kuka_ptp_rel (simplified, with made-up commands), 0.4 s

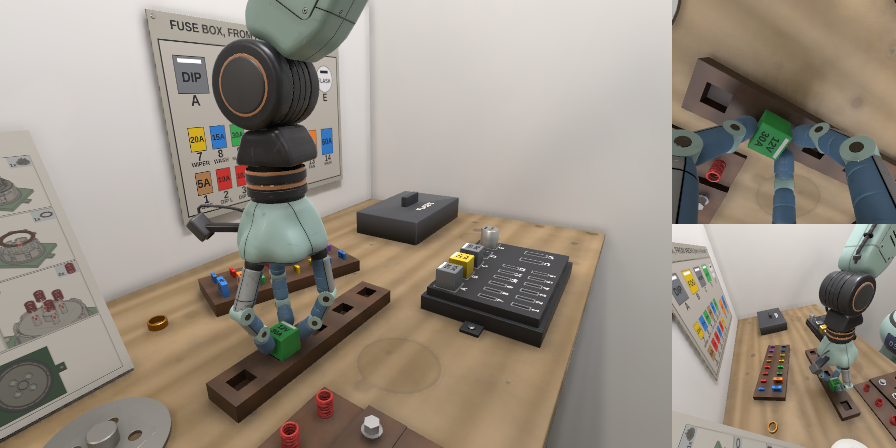R joints -2 27 108 -1 36 105, 457 18 47, 0 0 -100, -21 -98 0, 28, tips 0 -34 147, 15 9 147, -12 7 147. Torso joints 273. Base. Camera 241 308 282, 44 -84 -31, -89 -45 -4

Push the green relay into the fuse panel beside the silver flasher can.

GRIP(2.8)
SET_thumb({thumb_x 0.0, thumb_y 16.8, thumb_z -5.5})
SET_index({index_x -15.9, index_y -10.4, index_z -9.8})
SET_middle({middle_x 17.1, middle_y -11.8, middle_z -11.2})
